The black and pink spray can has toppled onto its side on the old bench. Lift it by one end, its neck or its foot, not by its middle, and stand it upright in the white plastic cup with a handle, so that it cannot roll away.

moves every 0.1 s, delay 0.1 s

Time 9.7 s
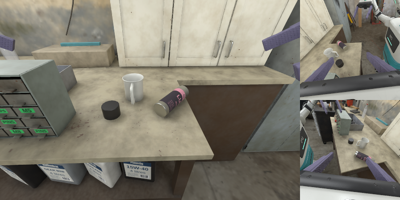C534 R554512303426558534536492593128e631535248 L433511300581551530530509405128e362532232

hold
R498504507497504499500
R494510518492510498500
R488516529488516497500
R485520538484521496500
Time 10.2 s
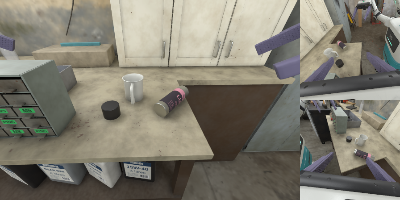C534 R552515308430562536545499589128e630535252 L433511300581551530530509405128e362532232

R485523543483525495500
R485524544484527495500
R485523543486528496500
R485522543487529497500
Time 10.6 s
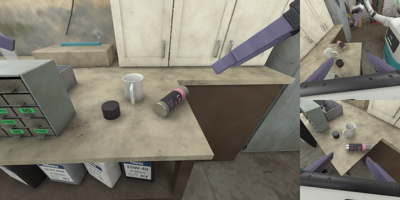C534 R545525327450576541575515564128e621530267 L433511300580551530530509405128e362532232

R485523543489529497500
R485523544491530496500
R485522544492531497500
R485522543494531497500
